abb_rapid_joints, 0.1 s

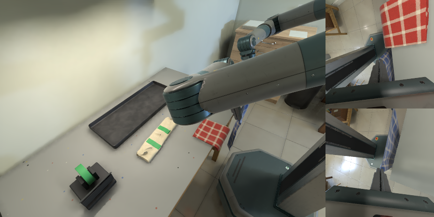R joints 54 39 -85 124 -97 86 -9, 310 -124 835, -44 12 -89, 90 5 -44, 2. L joints 66 38 -100 124 86 -76 -7, 311 126 835, -44 -9 -89, 90 -4 -44, 2. Torso joints 775. Base. Camera 259 740 1378, 47 -57 -67, -79 -61 -5
T_ROB_R: MoveAbsJ [53.7,39.4,-85.4,124.1,-96.7,85.9,-8.9], vmax, fine, tool0;
T_ROB_R: g_MoveTo 2.0;
T_ROB_L: MoveAbsJ [65.7,38.3,-100.3,123.9,86.4,-76.3,-6.8], vmax, fine, tool0;
T_ROB_L: g_MoveTo 1.9;
Set_torso [775.2];
Set_base [0.0,0.0,0.0];

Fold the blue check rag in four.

T_ROB_R: MoveAbsJ [54.7,37.9,-85.1,118.1,-95.5,86.6,-13.0], vmax, fine, tool0;
T_ROB_R: g_MoveTo 0.0;
T_ROB_L: MoveAbsJ [66.1,37.1,-99.7,118.3,88.1,-76.9,-11.3], vmax, fine, tool0;
T_ROB_L: g_MoveTo 0.0;
Set_base [0.0,0.2,0.0];
